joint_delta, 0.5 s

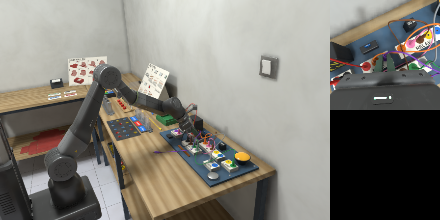R joints -4 45 77 -35 32 57, 743 -80 851, 51 -27 -82, -47 -88 0, 10. Torso joints 314. Base. Camera 52 -1012 1483, 44 81 -38, 87 -49 -6

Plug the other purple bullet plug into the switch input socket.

R498491506505502493515 B500500500
